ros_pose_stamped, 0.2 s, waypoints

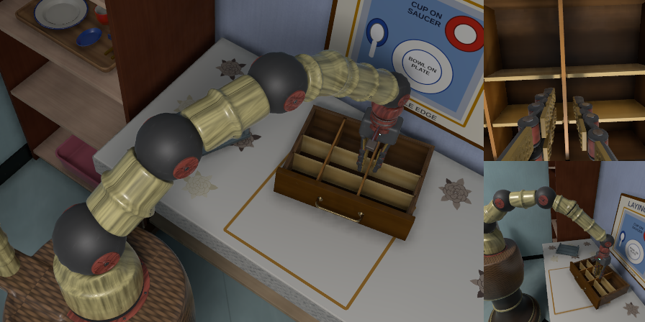R 698 -347 103, -1 -1 -100, 7 -100 1, 23. Base. Camera -355 -478 1471, 53 25 -81, 46 -88 3
pose: {position: {x: 0.6981, y: -0.3465, z: 0.1030}, orientation: {x: 0.999, y: 0.036, z: -0.006, w: 0.005}}
gripper: {position: 0.0226}
base: {forward: 0.0000, left: 0.0000, turn_left: 0.000}

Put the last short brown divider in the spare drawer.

pose: {position: {x: 0.6978, y: -0.3470, z: 0.1502}, orientation: {x: 0.999, y: 0.036, z: -0.007, w: 0.005}}
gripper: {position: 0.0620}
base: {forward: 0.0002, left: -0.0001, turn_left: 0.000}
